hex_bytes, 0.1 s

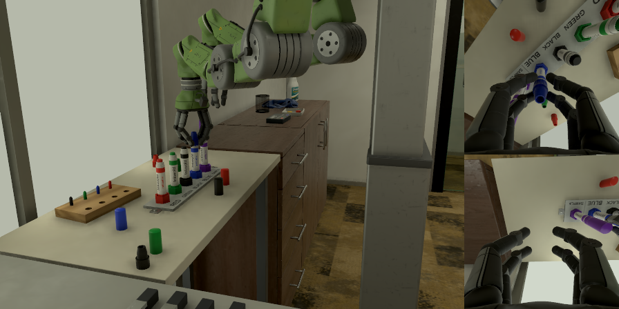R -60 193 1418, 0 100 0, -33 0 -94, 35, tips 18 -26 147, 18 26 146, -18 26 146, -18 -26 146. L -119 276 1224, 0 100 0, -89 0 -47, 12, tips 18 14 146, 18 -14 147, -18 -14 147, -18 14 147. Base. Camera 398, -1 25 97, 100 2 0

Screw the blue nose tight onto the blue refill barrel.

800800800800800800B7880080080080080080080080080080080080080480380580180752FE6C800800800800800800800800800800800800800800800
